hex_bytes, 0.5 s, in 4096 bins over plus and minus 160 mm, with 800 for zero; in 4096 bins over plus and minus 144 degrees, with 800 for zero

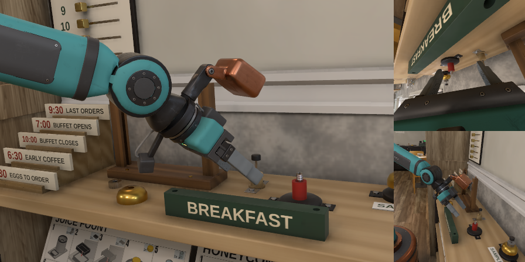R 56 198 645, 65 70 31, -44 1 90, 80. Camera 1129, -1 20 98, 100 7 0

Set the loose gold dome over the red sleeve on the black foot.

B1AB7446B7AD8007AC453
